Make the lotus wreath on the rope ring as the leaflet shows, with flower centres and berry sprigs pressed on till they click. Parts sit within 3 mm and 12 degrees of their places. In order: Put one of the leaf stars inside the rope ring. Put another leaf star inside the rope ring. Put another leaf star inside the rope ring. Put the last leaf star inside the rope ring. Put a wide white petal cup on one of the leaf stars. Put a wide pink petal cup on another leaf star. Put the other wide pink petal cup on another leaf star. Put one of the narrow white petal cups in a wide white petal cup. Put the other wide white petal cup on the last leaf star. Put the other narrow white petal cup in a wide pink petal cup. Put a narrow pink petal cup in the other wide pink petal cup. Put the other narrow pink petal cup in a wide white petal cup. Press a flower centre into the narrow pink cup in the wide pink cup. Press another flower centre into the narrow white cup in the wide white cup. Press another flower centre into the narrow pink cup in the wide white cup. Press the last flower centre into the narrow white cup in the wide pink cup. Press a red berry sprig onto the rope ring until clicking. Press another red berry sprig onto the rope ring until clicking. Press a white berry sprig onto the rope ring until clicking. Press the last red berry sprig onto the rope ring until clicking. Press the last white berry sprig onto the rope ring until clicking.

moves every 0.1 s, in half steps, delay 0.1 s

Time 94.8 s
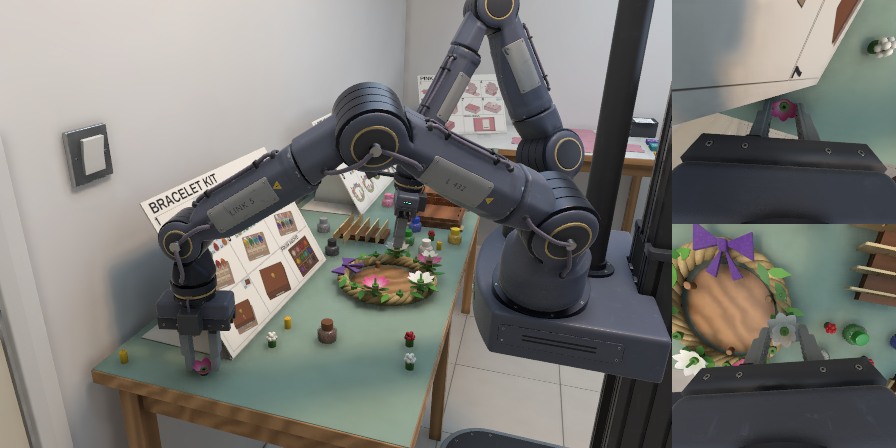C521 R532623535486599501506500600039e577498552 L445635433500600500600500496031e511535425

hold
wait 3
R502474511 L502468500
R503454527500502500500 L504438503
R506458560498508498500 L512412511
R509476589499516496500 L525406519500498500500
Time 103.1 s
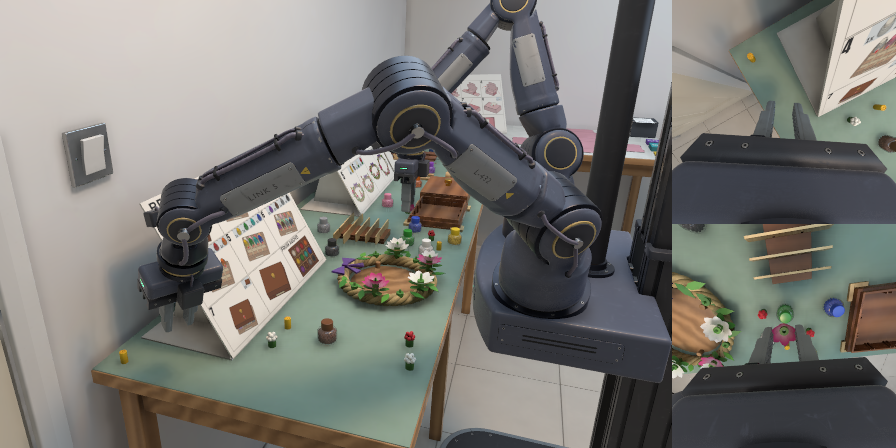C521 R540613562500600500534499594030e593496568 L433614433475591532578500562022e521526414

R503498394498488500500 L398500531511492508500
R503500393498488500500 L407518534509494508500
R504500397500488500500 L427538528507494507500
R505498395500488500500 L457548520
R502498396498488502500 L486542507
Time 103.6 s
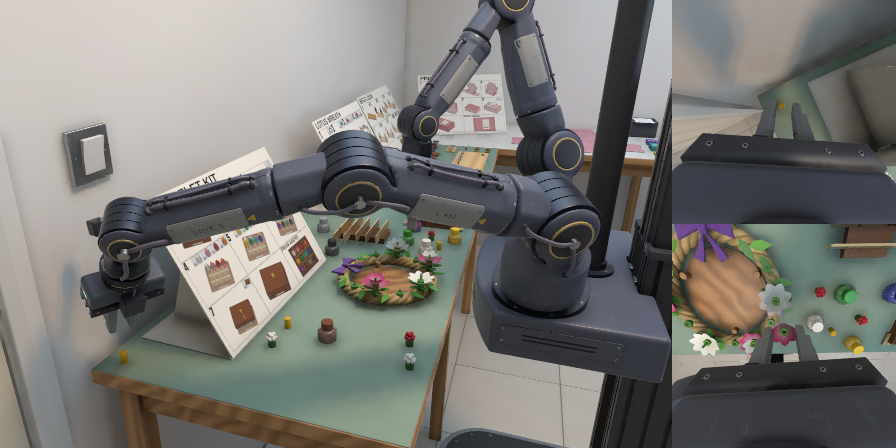C521 R540613530500600501522499598030e585495555 L409622440467587537575499567021e504553422

R503498394498486502500 L499524504
R505500395498486500500
R502500396498488500500
R503500403498488500500
R503502423500490500500
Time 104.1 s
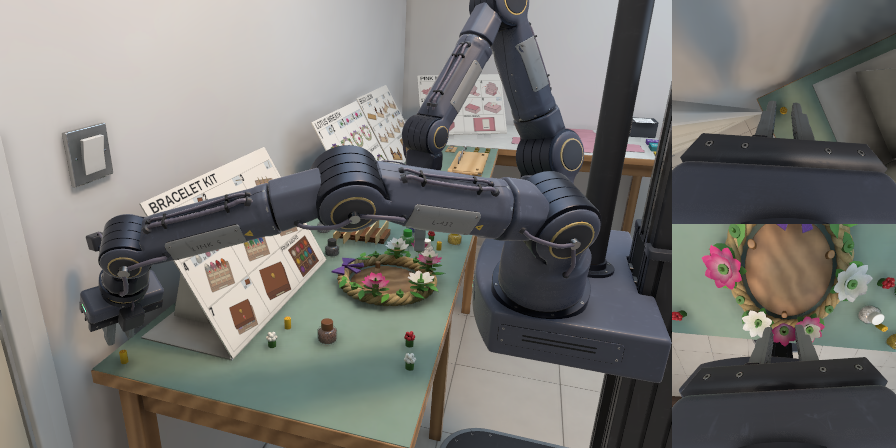C521 R540613501500600500510500600030e578497540 L408625440467587537574500567021e504555423

R502506449
R503504476498498502500
hold
R502498500
hold
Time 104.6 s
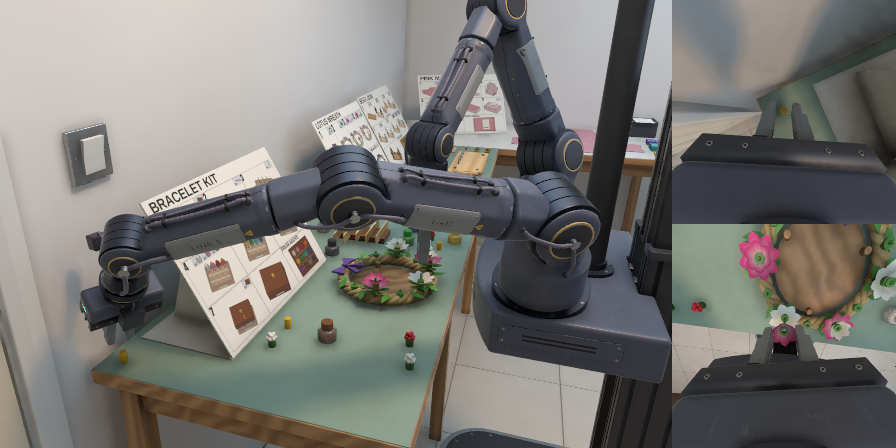C521 R540614495500600500507500600030e576499535 L408625440467587537574500567021e504554423

hold
hold
R503500505 L504496503
hold
L504496503
R502498502
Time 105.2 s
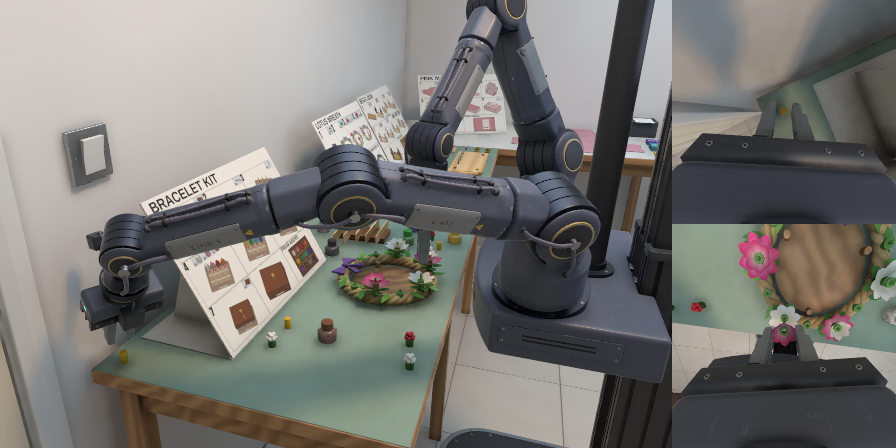C521 R540614495500600500507500600030e576499536 L408625441467587537574500567021e504554423

hold
hold
R502514502 L504516501
R502526502 L504532501
R502526500 L504536501
R502518500 L502526500
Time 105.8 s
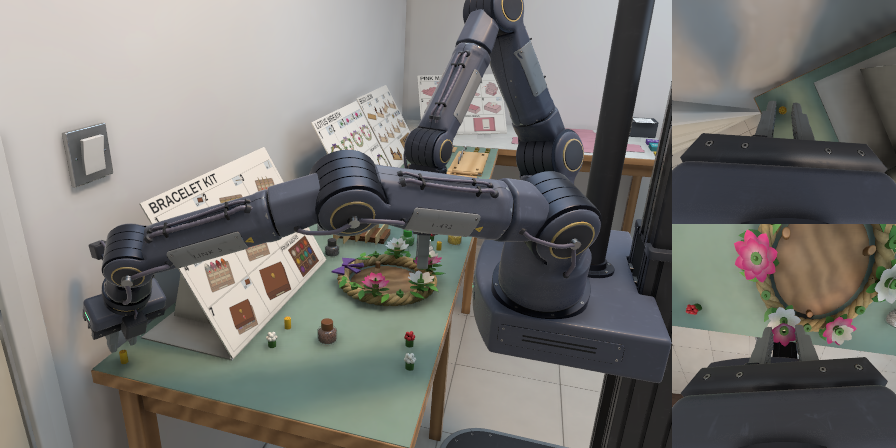C521 R540618495500600500507500600030e575500534 L408630441467587537574500567021e504556422

R504514503 L502514500
R504510503
R502506500
L504496503
hold
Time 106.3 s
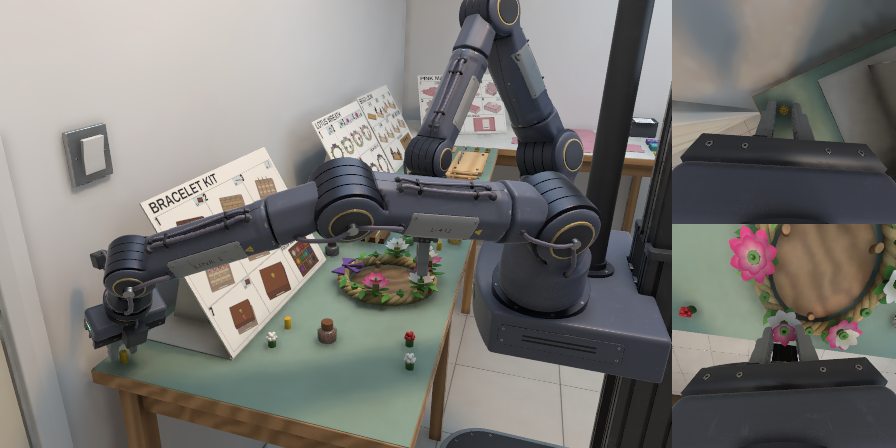C521 R540621495500600500507500600030e572501532 L408633441467587537574500567021e503558422

hold
R502508502
R502516502500500500509
hold
R504502501
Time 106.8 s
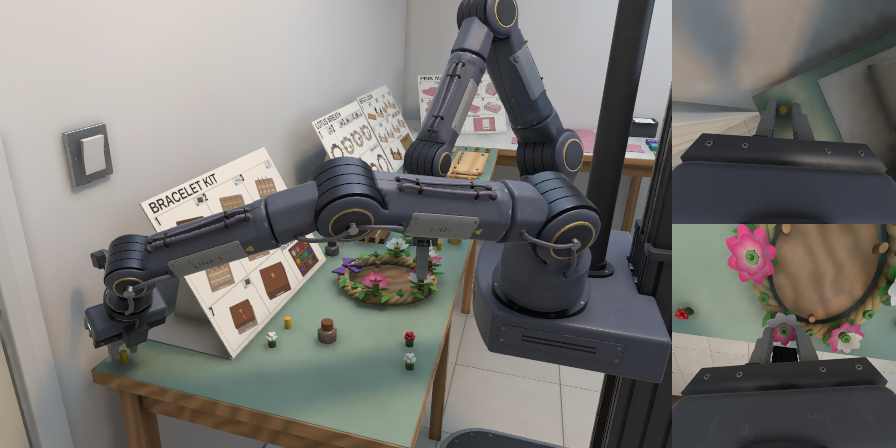C521 R540623495500600500507500600030e571502531 L408633441467587537574500567021e503558422

hold
hold
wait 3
L502498500500500500479
hold
hold
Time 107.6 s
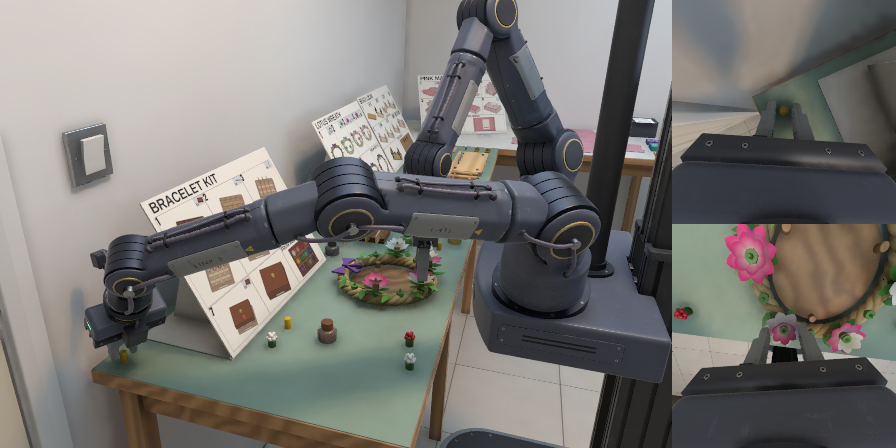C521 R540623495500600500507500600039e571502531 L408633441467587537574500567021e503559422

hold
hold
hold
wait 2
R502476511 L504470503
R503454525500500500497 L506438501
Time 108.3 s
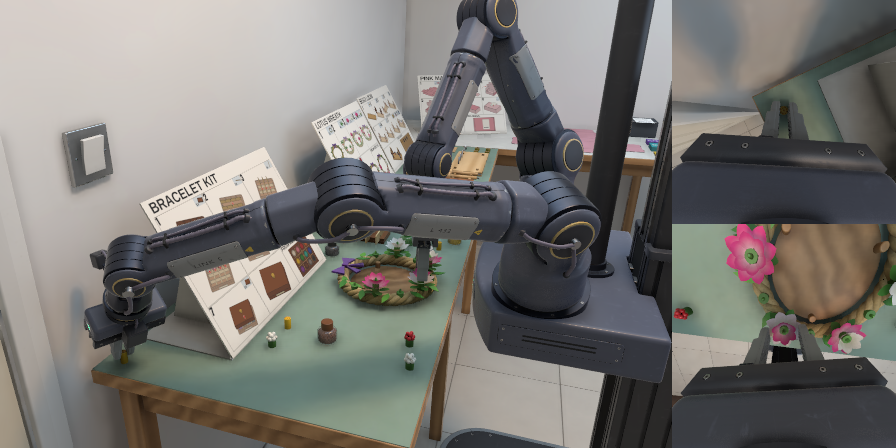C521 R540623495500600500507500600039e571502531 L408633441467587537574500567011e503559422

R507458556500504500500 L515412499
R509474587500506500500 L528406493
R508486604500508500500 L558428483500502500500
R510496604500508500497 L589462475500506500500
R510500604502508500500 L606482472
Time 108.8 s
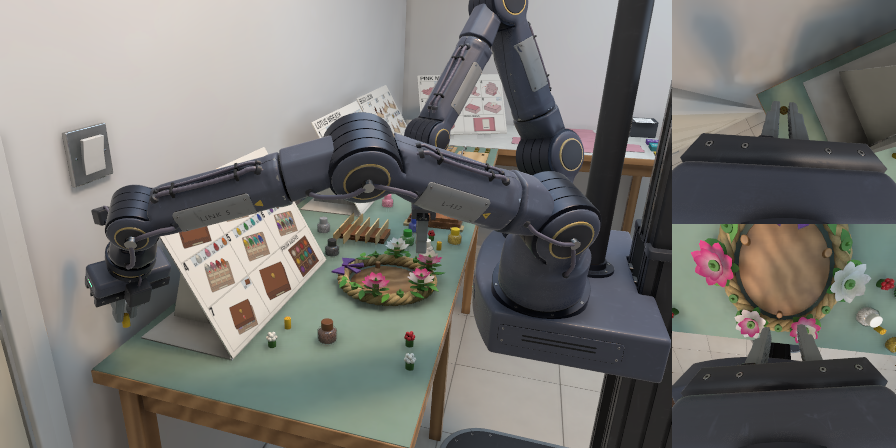C521 R542615515500600499512501599033e582496550 L417613438467587537575501566011e514535416

R509498606502506500497 L610492479500506498500
R507498606502506500500 L608498501500506498500
R507500607502508500497 L606500519500506500500
R509500606500508500500 L602500541500506500500
R509500606500506500497 L596500558500506498500
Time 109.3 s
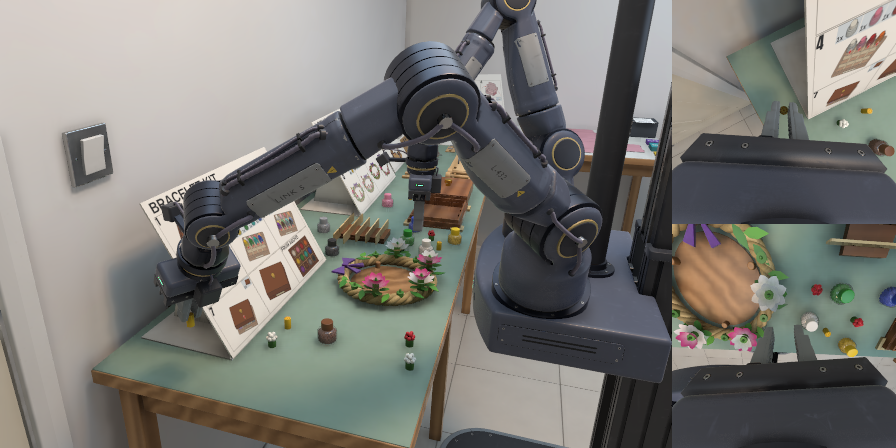C521 R544615541500600500518500598027e589495561 L443611436468586539578501563011e529520409

R509500608502506500500 L593500568
R508498604502508500500 L588498569500504498500
R508498604500508500500 L590498569500506500500
R508500604500506500500 L586498568500506500500
R507500607502506500500 L588500571
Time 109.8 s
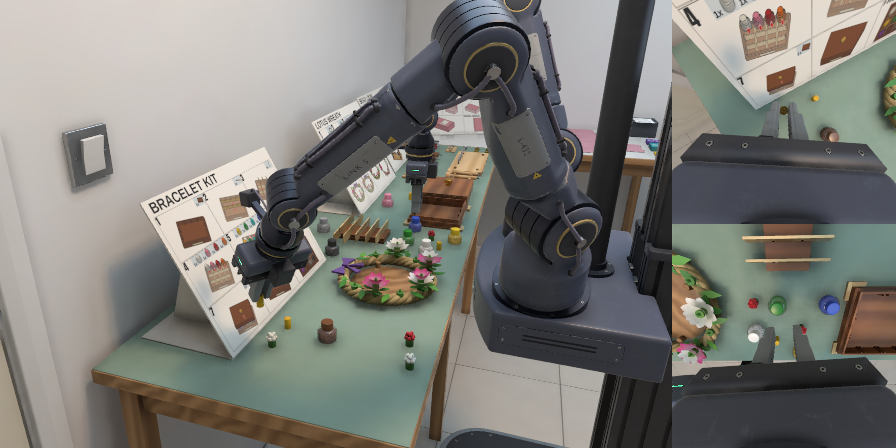C521 R546615570500600499524501597024e597496571 L468611453470587540580501559011e542508412

R508498604502508500497 L586500568500504498500
R508498604502508500500 L587498566500506500500
R508500604502508500500 L587498566502506500500
R509500606500508500500 L588498569502506500500
R508498604500506500500 L588500569500506498500
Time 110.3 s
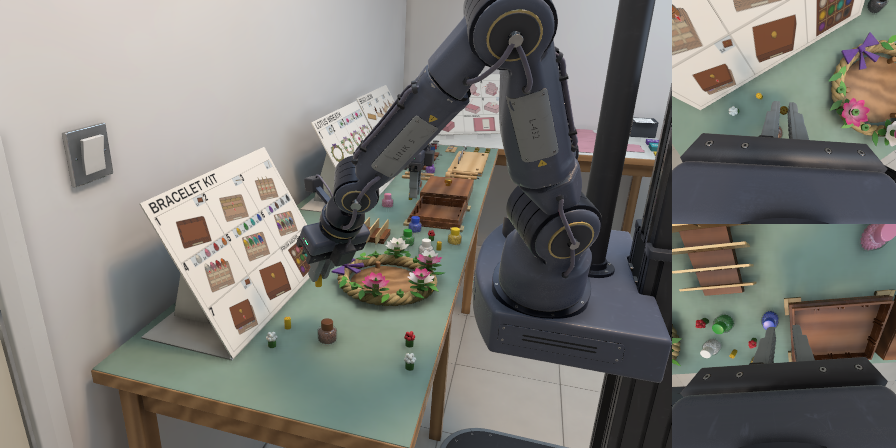C521 R548615602500600500532500595021e597500580 L494612473472586542583500556011e552500419

R508498602502506500500 L585500566
R509500600502506500500 L581500563500504500500
R509500600502508500500 L565502550
R508498604502508500500 L547504538500504500500
R506498601500506500500 L525504519
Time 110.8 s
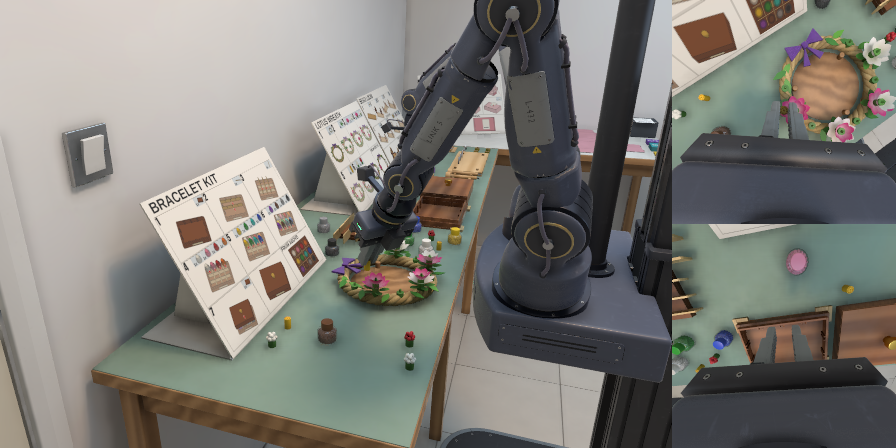C521 R551615630500600500538500593021e593507589 L515612489473587542585500553011e555495431

R506502601500506500500 L509500506
R507520589502506500500
R507540575502506500500 L502498498
R505550546
R501546515
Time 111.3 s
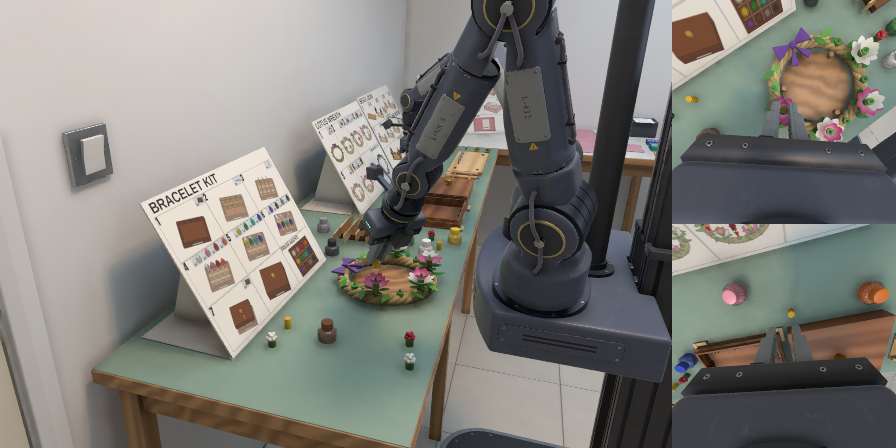C521 R552620653500600499543501590021e588517599 L517613491474587542585500552011e555495431

R500526500
hold
hold
hold
hold
hold
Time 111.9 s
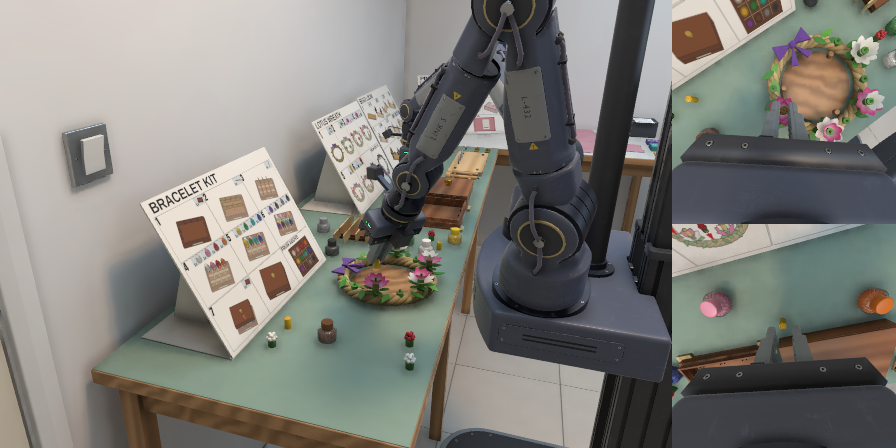C521 R553626655500600500543500590021e586521602 L517613491474587542585500552011e555495431

R501498496 L500500498
R501498494 L500502498
hold
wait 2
L503512496
L503526496
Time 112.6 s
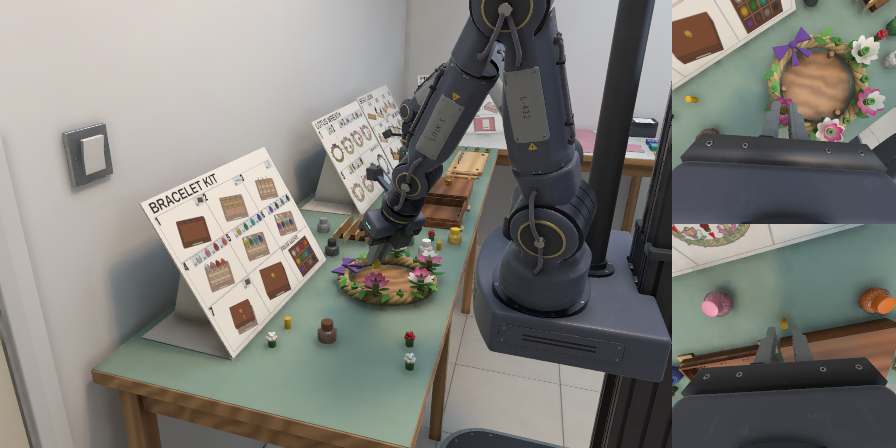C521 R553626655500600500543500590021e587521602 L517613491474587542585500552011e553496432

R500498498 L500526498
L500518498
L502514498
L502512498
L500506498
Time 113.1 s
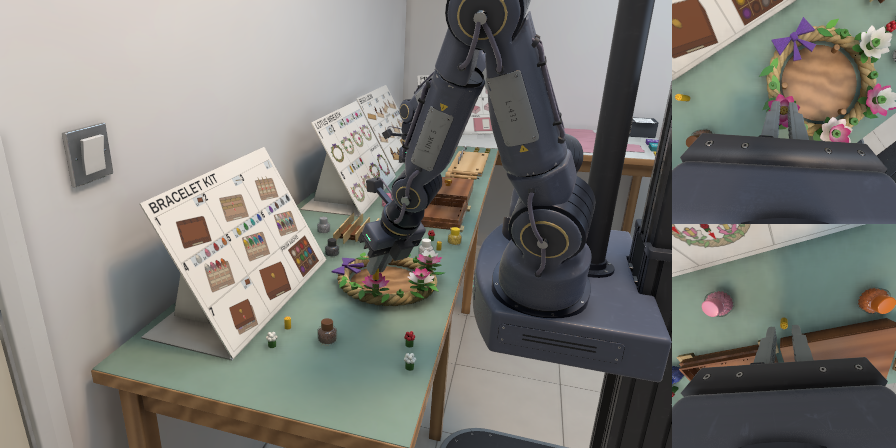C521 R552626655500600500543500590021e587521602 L517619491474587542585500552011e547498435

hold
hold
R502514498 L500510500
R503532496 L500516500
R500536498 L500516500
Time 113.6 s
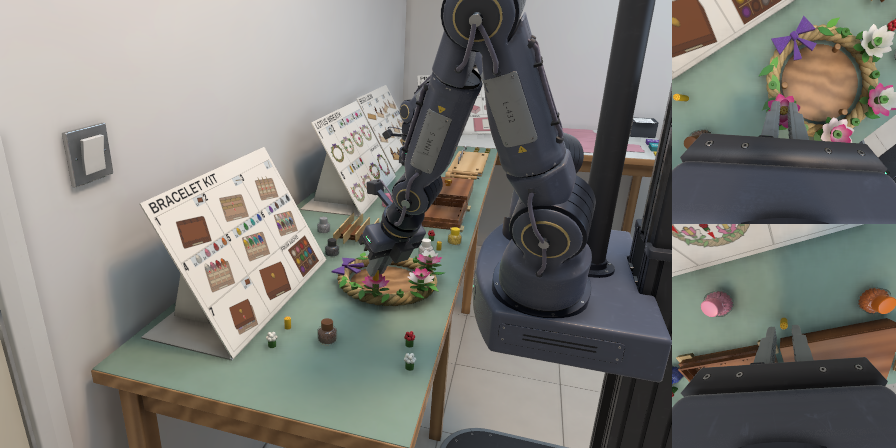C521 R553629655500600500543500590021e586522603 L517620491473586543585501552011e546498435

R498528498
R500514498
hold
hold
hold
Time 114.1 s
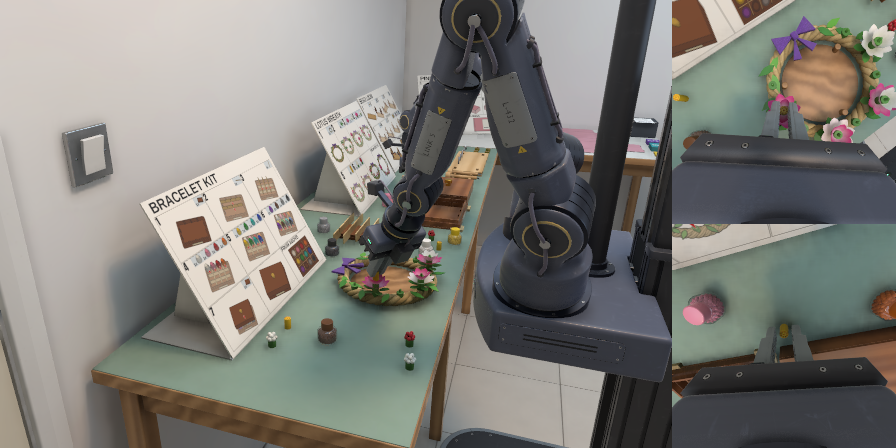C521 R553634655500600500543500590021e585525604 L517620491473586543585501552011e546498435

R500498500500500500479 L500504498
L500496498
R500496498 L502494498
hold
L503498496
